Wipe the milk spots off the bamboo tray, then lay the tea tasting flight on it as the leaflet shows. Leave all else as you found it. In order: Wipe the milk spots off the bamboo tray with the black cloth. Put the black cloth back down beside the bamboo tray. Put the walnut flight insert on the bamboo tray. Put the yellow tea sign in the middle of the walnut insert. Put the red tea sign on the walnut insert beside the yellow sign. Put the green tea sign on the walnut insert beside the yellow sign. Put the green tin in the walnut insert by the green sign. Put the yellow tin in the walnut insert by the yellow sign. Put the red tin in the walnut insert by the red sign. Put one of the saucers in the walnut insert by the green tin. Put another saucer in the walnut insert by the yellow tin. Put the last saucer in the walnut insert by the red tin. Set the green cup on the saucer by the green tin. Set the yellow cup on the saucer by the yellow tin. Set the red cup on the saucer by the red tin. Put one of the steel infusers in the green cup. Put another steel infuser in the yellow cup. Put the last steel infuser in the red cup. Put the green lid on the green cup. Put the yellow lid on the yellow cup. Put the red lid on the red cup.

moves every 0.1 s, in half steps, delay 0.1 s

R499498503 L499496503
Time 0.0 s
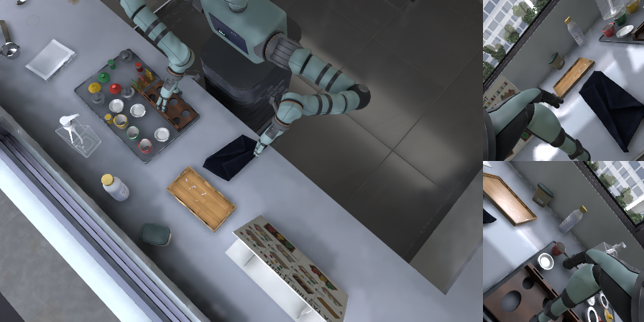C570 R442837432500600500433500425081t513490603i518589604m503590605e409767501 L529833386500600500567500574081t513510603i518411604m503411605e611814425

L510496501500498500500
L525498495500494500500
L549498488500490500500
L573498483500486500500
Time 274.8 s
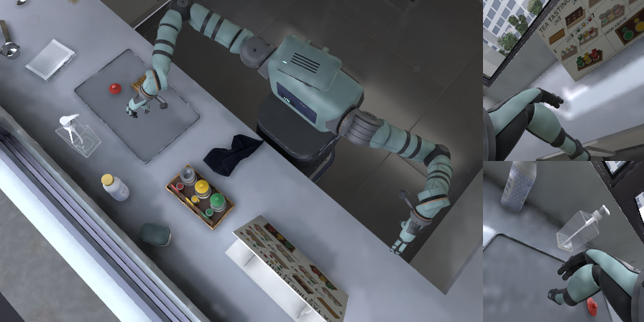C570 R410846425500600500404500471028t513519605i518560605m504559606e454792502 L639834304500600500540500592081t513510603i518411604m503411605e682831375

R433506583
R433506583
R431506584
R431506584
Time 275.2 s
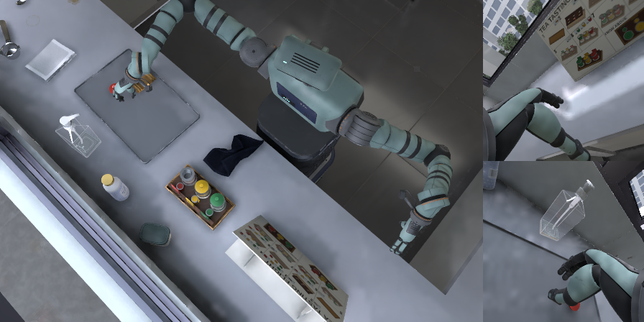C570 R395847443500600500404500471028t513519605i518560605m504559606e459790509 L639834304500600500540500592081t513510603i518411604m503411605e682831375

R433506583
R439504577
R446502565
R460502550
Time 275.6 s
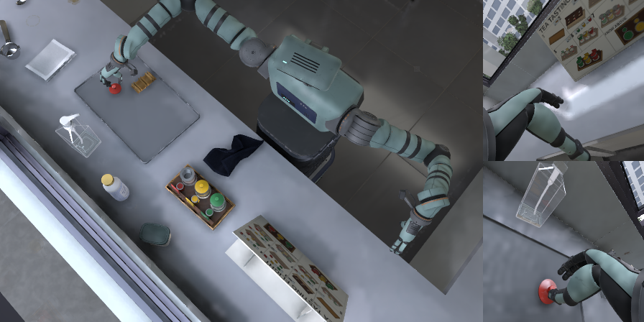C570 R380849460500600499404500471028t513519605i518560605m504559606e460790511 L639833304500600500540500592081t513510603i518411604m503411605e682831375

R476502533
R488498519
hold
hold
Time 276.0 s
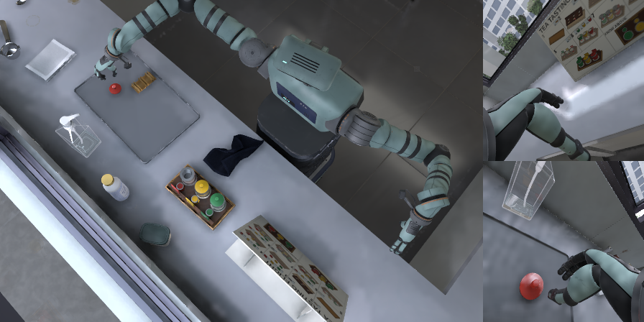C570 R375850466500600499404500471028t513519605i518560605m504559606e460791511 L638833304500600500540500592081t513510603i518411604m503411605e682831375

hold
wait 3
R502498499
R503498498
hold
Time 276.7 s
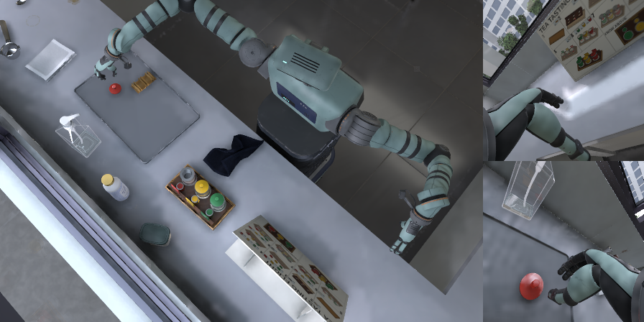C570 R375850466500600500404500472028t513519605i518560605m504559606e460791510 L639833304500600500540500592081t513510603i518411604m503411605e682831375

hold
R503498501
R503504493
R506514487
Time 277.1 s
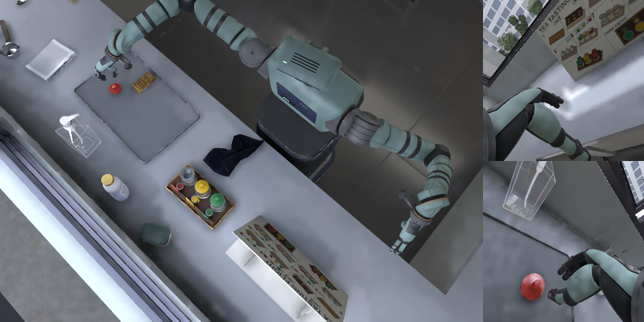C570 R376850465500600500404500472028t513519605i518560605m504559606e460791511 L639833304500600500540500592081t513510603i518411604m503411605e682831375

R511526479502500499500
R512532477
R507534484
R503534493t500504500i500497500m500496500
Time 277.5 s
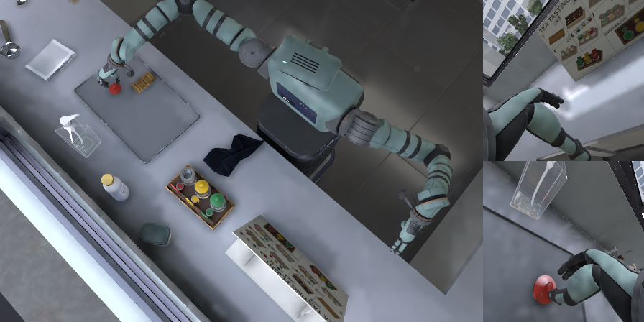C570 R377857461500600501404500471028t513519605i518560605m504559606e458793509 L639834304500600500540500592081t513510603i518411604m503411605e682831375

R502526499t500505500i500495500m500495500
R501518502
Rt500504499i500498500m500498499
Rt500501500i500498500
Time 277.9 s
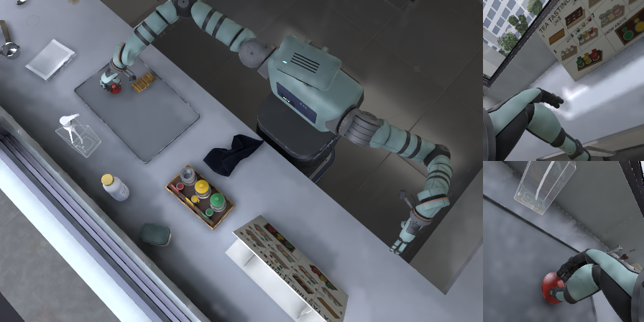C570 R377862460500600501404501471020t513523605i518556605m504555606e457795508 L639833304500600500540500592081t513510603i518411604m503411605e682831375

R503496501
Rt500504500i500495500m500496500
Rt500505500i500495500
Rt500506500i500495500
Rt500505500i500495500m500495500
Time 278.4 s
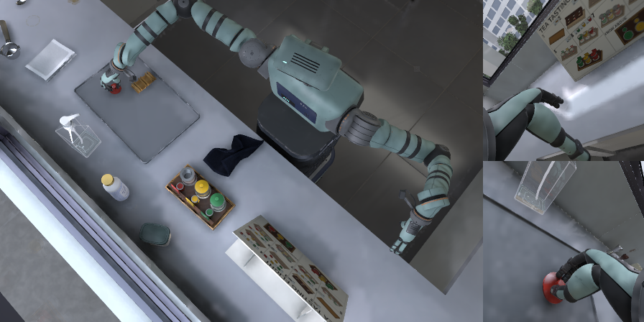C570 R377863460500600501404500471014t513526605i518553605m504553605e457795508 L639834304500600500540500592081t513510603i518411604m503411605e682831375

Rt499500500i500495500m500499500
Ri500494500m499500500
Ri500494499
Rt500508498i499498499m500497499
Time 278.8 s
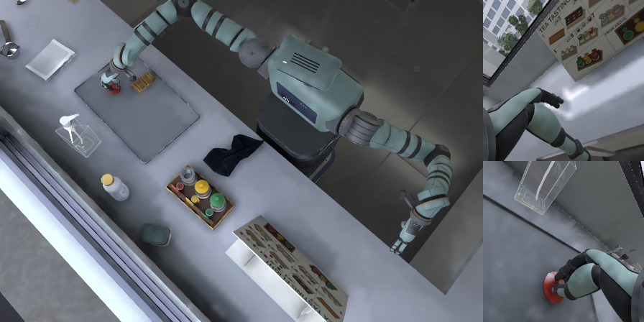C570 R377863460500600500404500471008t513528605i518547606m504551606e457795508 L639834304500600500540500592081t513510603i518411604m503411605e682831375

Rt501514496i499497498m501496499
Rt501510498
Rt501508498i500496498
Rt500508498i499495498m500495498
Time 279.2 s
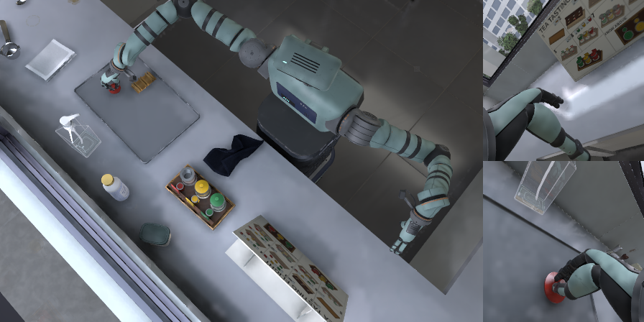C570 R377862460500600501404500471005t513531605i518545605m504551606e457795508 L639834304500600500540500592081t513510603i518411604m503411605e682831375

Rt500509497m500494498
Rt500510497i499495498
hold
R503490501
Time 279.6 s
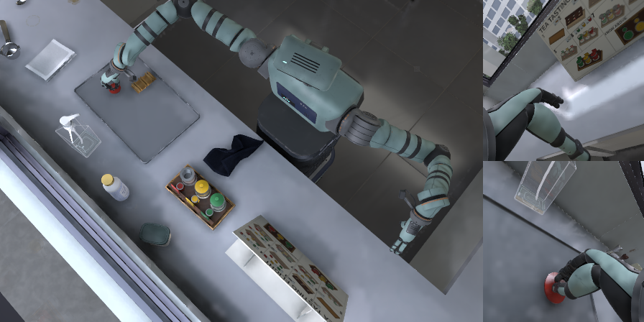C570 R377863460500600501404500471004t513531605i517544605m503551606e457795508 L639834304500600500540500592081t513510603i518411604m503411605e682831375

R503474501
R513460487
R530450465
R548454448
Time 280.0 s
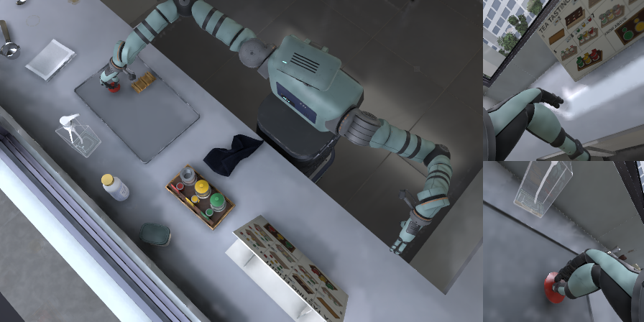C570 R379858459500600500404500471004t513531605i517543604m503551606e458793509 L638833304500600500540500592081t513510603i518411604m503411605e682831375

R559468431t500511496m500493496
R565478426t500512495i500495498m500492496
R566482423t500513495
R566482423i500495498
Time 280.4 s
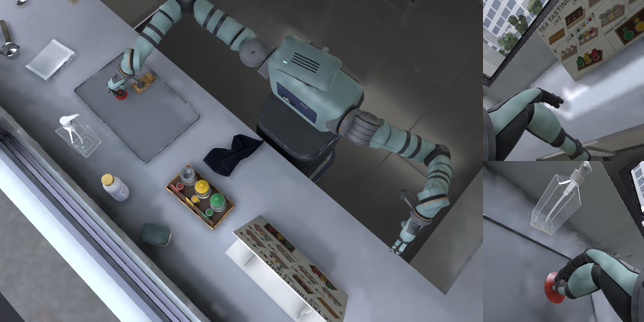C570 R389851447500600501404500472003t513531605i517543604m503551606e458791509 L639834304500600500540500592081t513510603i518411604m503411605e682831375

R567482425499498498500e483502473
R568482424i500497499e480504468
R567482422e477508462
R565484423e475510454
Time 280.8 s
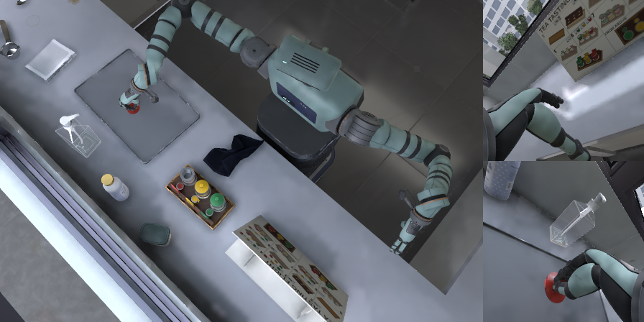C570 R405848428500600500404500471001t513532604i518541604m502551606e455792504 L639834304500600500540500592081t513510603i518411604m503411605e682831375

R567484425e474508446
R567484425
R565482423t499512496i499498499m501491496
R567484425
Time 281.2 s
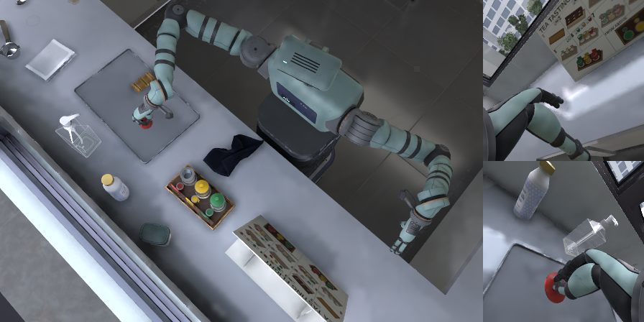C570 R417845413500600500404500471001t513532604i518541604m502551606e450794492 L639833304500600500540500592081t513510603i518411604m503411605e682831375

R567482425
R566482423
R567484425
R567484425
